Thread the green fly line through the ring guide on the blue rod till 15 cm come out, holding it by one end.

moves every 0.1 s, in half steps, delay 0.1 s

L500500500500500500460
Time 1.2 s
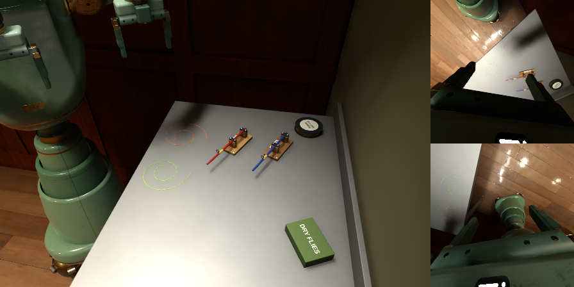C541 R392588392500600500409500458110e321530379 L452589444499600501591500542110e475543512

L501504496500502500460
L504512491500508500460
L507526480500516500460e507512480
L514540465500524500460e511518470
L521556451500534500475e510514460
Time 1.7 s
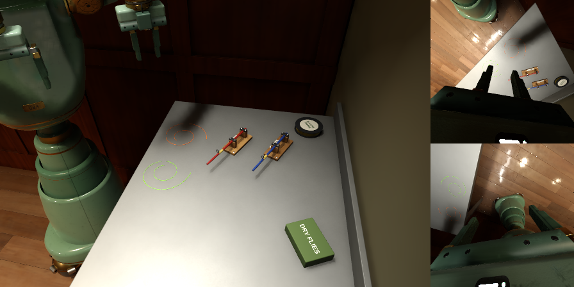C541 R392588392500600500409500458110e321530379 L454593440499600501594500534029e475544510

L524568442498542499500e508510450
R498498500 L525574436498544499500e508512444
L525574436498546499500
L525576436498546499500
L526576433498546499500
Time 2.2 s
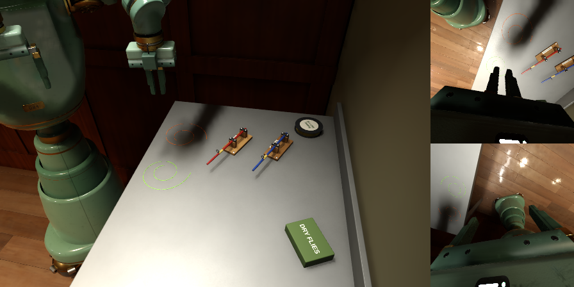C541 R392588392500600500409500458110e321530379 L460612424500600501600500496014e478547495

L528576433498546499500
L526576433498546500500
L525574436498546500500
L527576435496546499500
L525576438496544499500
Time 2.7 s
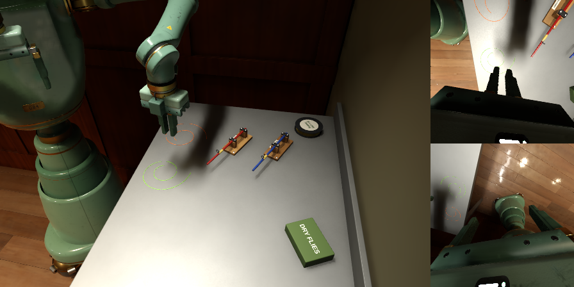C541 R392588392500600500409500458110e321530379 L467632407499600502589502455014e477555477

L522576443498540499500
L517574454498532499500
L512574468498522499500e481540459
L510566481497514497500
L504556493
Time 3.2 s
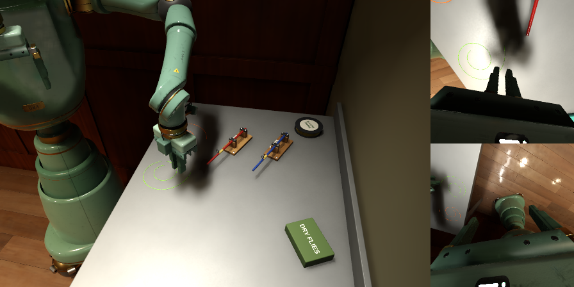C541 R392588392500600500409500458110e321530379 L472653395499600501573501432014e472568462

L501542498
L500528500
L500514500
hold
hold
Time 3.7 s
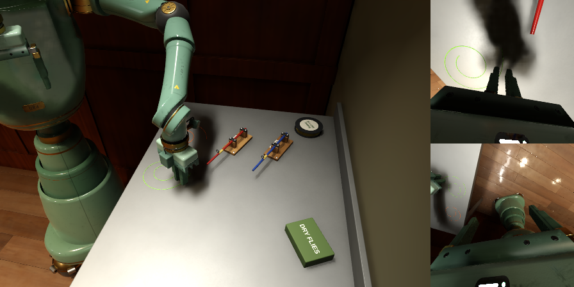C541 R392588392500600500409500458110e321530379 L472662394500600500572500430014e470574459

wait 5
L499498502
L499500502
L499502502
L499504502500498502500
L499504502
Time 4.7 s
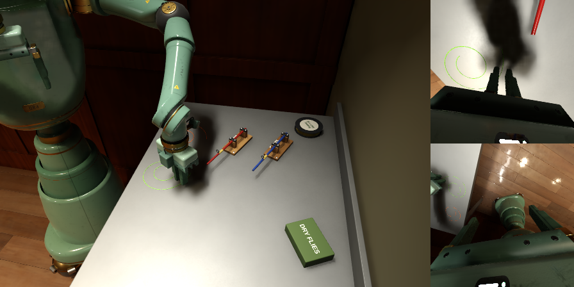C541 R392588392500600500409500458110e321530379 L472662395500600500572500431014e470574459

L499504502
L499506502
L499506502
L500506500
L500506500
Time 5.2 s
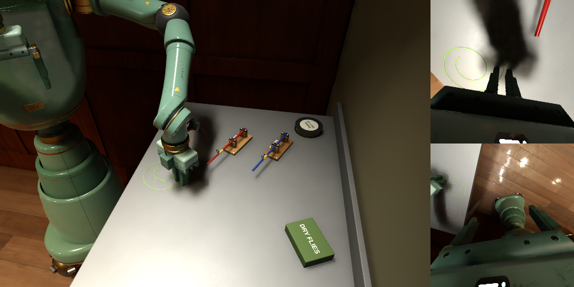C541 R392588392500600500409500458110e321530379 L472664395499600500572501431014e470575459

L498506500
L498506500
L500498500
hold
hold
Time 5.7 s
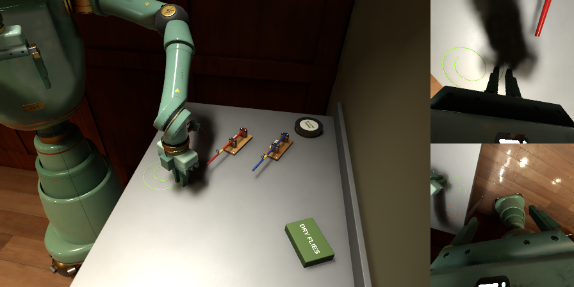C541 R392588392500600500409500458110e321530379 L472664395499600500572501431014e470575459

L499500502
hold
hold
L498500500500500500497
hold
L500498500500500500496
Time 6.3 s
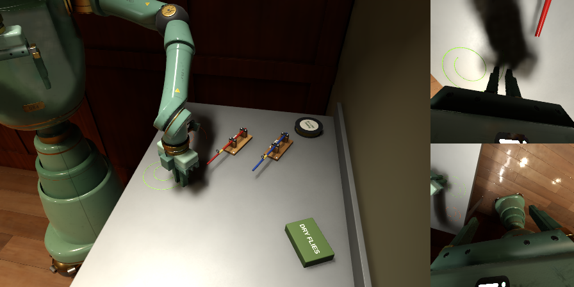C541 R392588392500600500409500458110e321530379 L472664395499600500572501431014e470575459

hold
L500500500500500500497
hold
L498498500500500498497
hold
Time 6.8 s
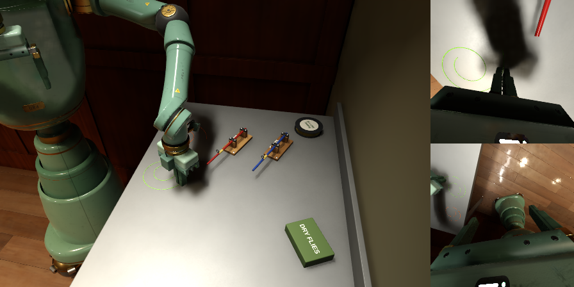C541 R392588392500600500409500458110e321530379 L472664395499600500572501431004e470575459

hold
hold
L500492502
L500480502
L500464500
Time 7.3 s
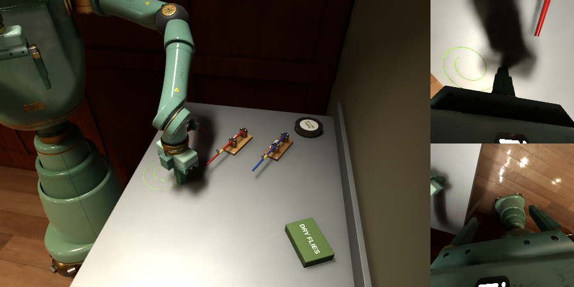C541 R392588392500600500409500458110e321530379 L472663395500600500572500431000e470575459

L500452500
L506444500500498500500
L518444499500496498500
L538456496499494494500
L557472496496492493500
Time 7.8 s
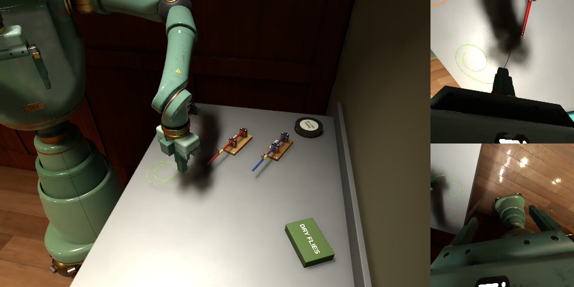C541 R392588392500600500409500458110e321530379 L475650395502600500574499432000e472569462

L575486493495488489500
L587496494497486486500
L591498493496486485500e492504485
L593500493494488485500e491506482
L591500491494488485500
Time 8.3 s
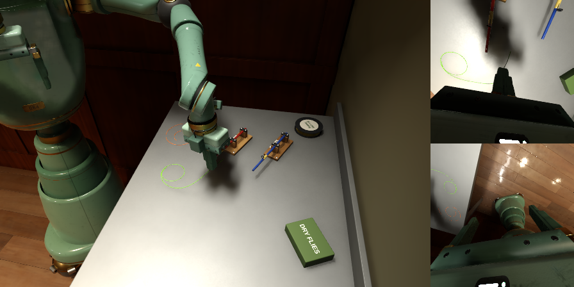C541 R392588392500600500409500458110e321530379 L499648393514599496581487442000e471569460

L587502494494488485500
L576504499495488487500
L563508504497490488500
L546512509
L530512511499498496500
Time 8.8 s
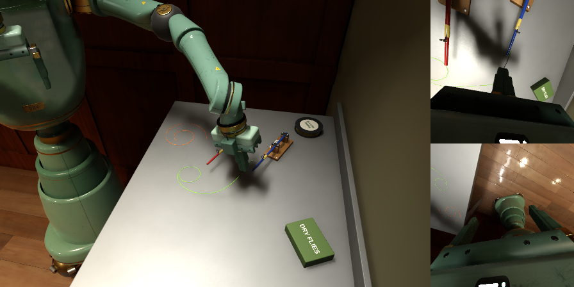C541 R392588392500600500409500458110e321530379 L517649393523597495584478450000e467574454

L515510511
L508508508
L503504505500500498500
hold
hold
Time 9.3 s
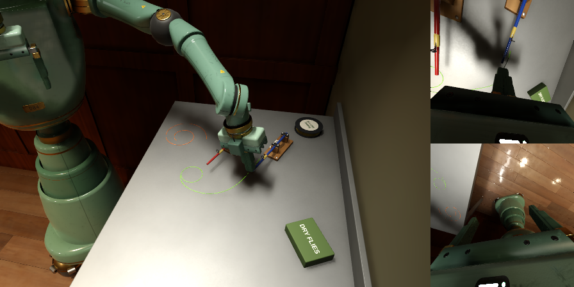C541 R392588392500600500409500458110e321530379 L520652395524597495584476451000e466576453

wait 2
L500502502
L503506505
L506508509
L506506507
L503504505
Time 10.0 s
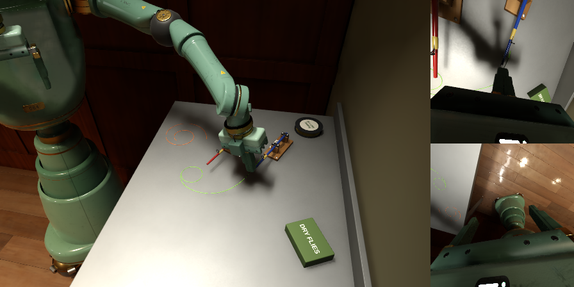C541 R392588392500600500409500458110e321530379 L521653395524597495584476451000e467577454

hold
hold
hold
L501498504
L501498506
L503500505
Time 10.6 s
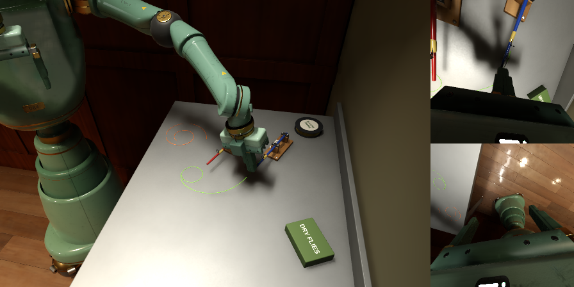C541 R392588392500600500409500458110e321530379 L522653396524597495584476451000e467577454

L504500507
L504500509
L504498509
L507498511
L507498513
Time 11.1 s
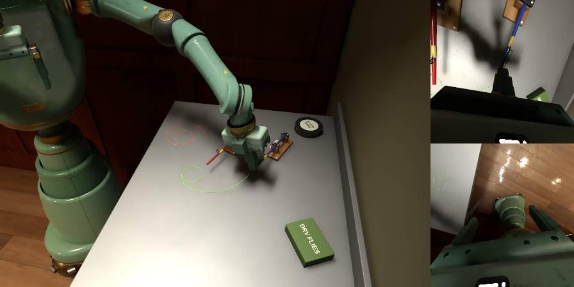C541 R392588392500600500409500458110e321530379 L523653398524597495584476451000e468577456

L508500516
L511500520
L514500521
L513498517
L512498514
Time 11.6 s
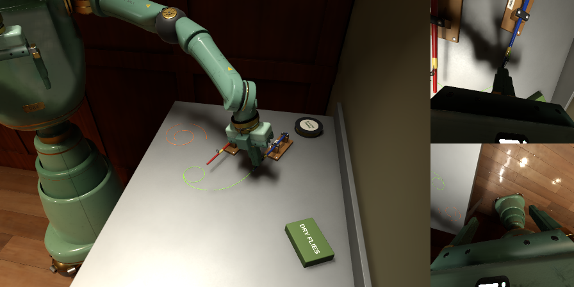C541 R392588392500600500409500458110e321530379 L526654402524597495584476451000e469577459

L509498510
L504498507
hold
hold
hold
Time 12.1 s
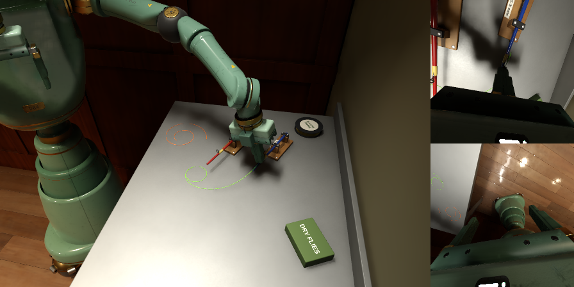C541 R392588392500600500409500458110e321530379 L528654405524597495584476451000e470577460

hold
hold
L500498500500500500530
hold
hold
L498500500
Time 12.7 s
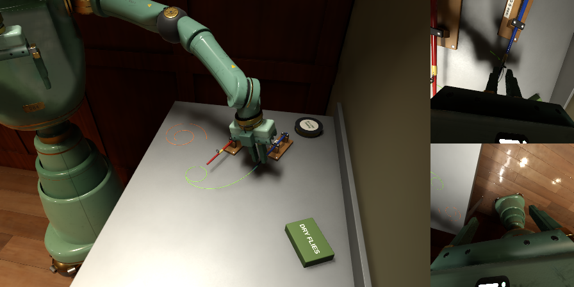C541 R392588392500600500409500458110e321530379 L528653405524597495584476451029e470577460

L499498502498502500500
L501496504498506500500
L503494505499510502500
L504494509497514505500
L508496515497514503500
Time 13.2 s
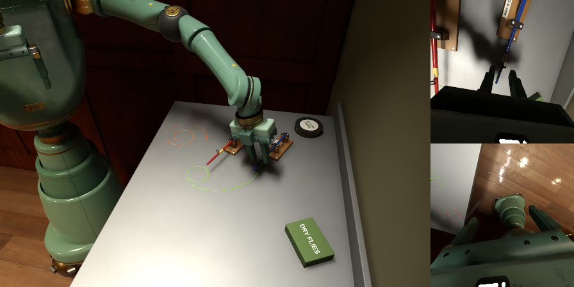C541 R392588392500600500409500458110e321530379 L528653405523597493582476448030e471577462

L511496518497510503500
L513500519499506502500
L512504515
L509504510
L506504507
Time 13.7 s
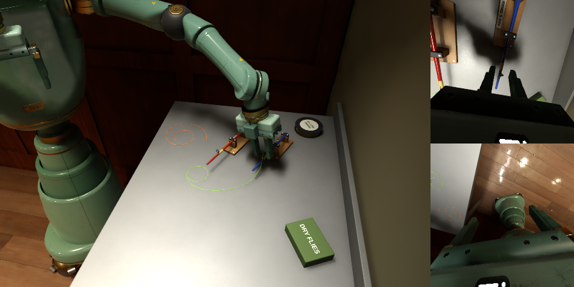C541 R392588392500600500409500458110e321530379 L531653409520597489578477442030e472577465

hold
L500500502
hold
hold
L498498500500500500470
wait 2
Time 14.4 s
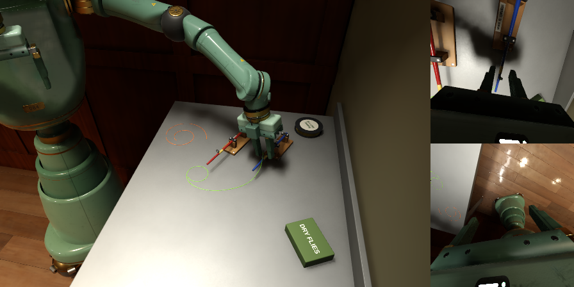C541 R392588392500600500409500458110e321530379 L532654410520597489578477442028e472578465

hold
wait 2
L501498504
L502494510
L506490515
L508486523e510482522
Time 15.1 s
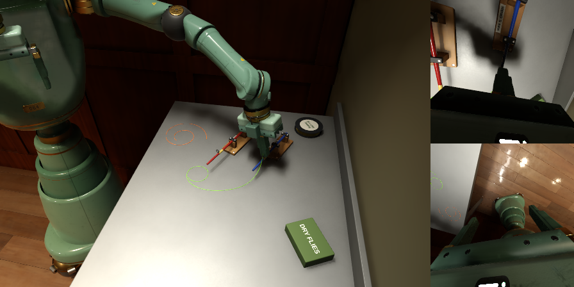C541 R392588392500600500409500458110e321530379 L532653411520597489578477442000e472578466

L508484533
L508486541
L510490547502500500500
L511492553
L511496557504498499500
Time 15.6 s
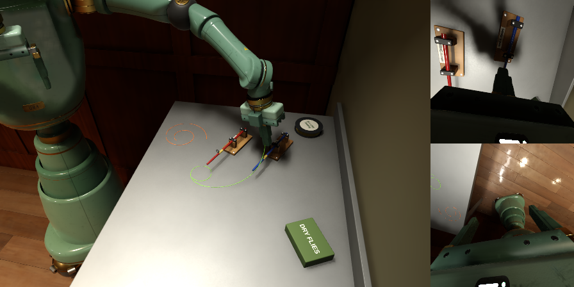C541 R392588392500600500409500458110e321530379 L535650420520597490578477441000e476573475

L510500562
L508502564504500499500
L508502564504500499500
L509508558
L509514549502500500500
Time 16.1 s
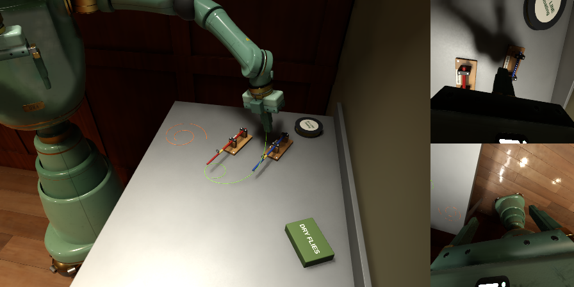C541 R392588392500600500409500458110e321530379 L537650436522597493578478441000e479571489

L507524542
L505532534502498500500
L504532524
L503528518
L501520512
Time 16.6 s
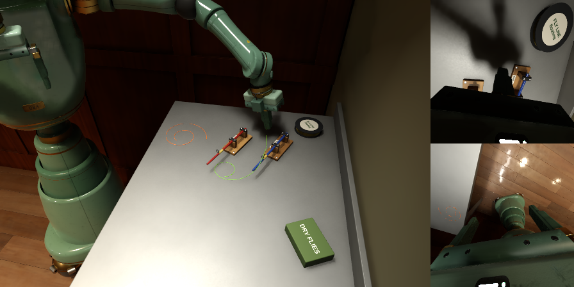C541 R392588392500600500409500458110e321530379 L539657446522597494579479442000e479573494

L501512506
L500506502
hold
hold
L498492500500500500530
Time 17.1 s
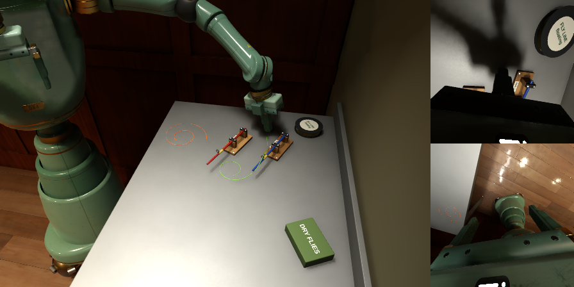C541 R392588392500600500409500458110e321530379 L540660448522597494579479442000e478575494

L499484502
L499470502
L498456500
L498438500e502466522
L498428500
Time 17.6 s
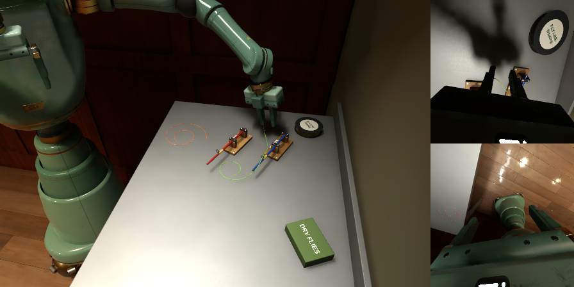C541 R392588392500600500409500458110e321530379 L539653448522597494578479442030e479572497

L500426502
L500434502
L500450500
L500468502
L500484500
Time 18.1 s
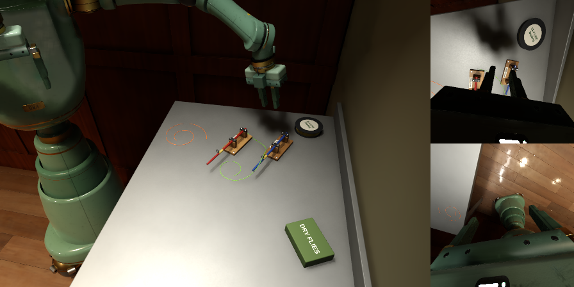C541 R392588392500600500409500458110e321530379 L540636448522597494578479442030e479565502

hold
hold
hold
hold
hold
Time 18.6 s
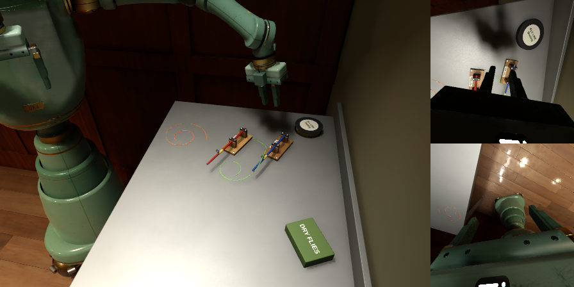C541 R392588392500600500409500458110e321530379 L540635448522597494578479442030e479565502

hold
hold
hold
